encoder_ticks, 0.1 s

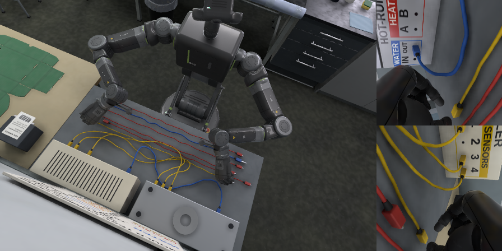R joints 76 55 -68 108 22 -96 28, 562 -385 35, 0 -70 -71, 100 1 0, 8, tips 15 30 124, 15 64 126, 6 43 74, -10 41 66, -21 39 59. L joints 78 49 -70 109 21 -103 31, 558 342 37, 0 71 -71, -100 0 0, 8, tips 15 -30 124, 15 -64 126, 6 -44 74, -10 -40 66, -22 -39 59. Torso joints 180. Base. Camera 819 133 951, -42 -6 -90, -39 91 12
2917,2670,1269,3280,2303,955,2364,8,15,30,124,15,64,126,6,43,74,-10,41,66,-21,39,59,2933,2605,1249,3294,2291,877,2401,8,15,-30,124,15,-64,126,6,-44,74,-10,-40,66,-22,-39,59,180,0,0,2048

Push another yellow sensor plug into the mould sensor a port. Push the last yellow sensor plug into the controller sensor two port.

2907,2672,1265,3278,2293,964,2370,8,15,31,124,15,63,126,6,44,73,-10,41,66,-21,39,59,2923,2607,1245,3292,2283,886,2407,8,15,-30,124,15,-63,126,6,-44,74,-10,-40,66,-21,-39,59,180,0,0,2048
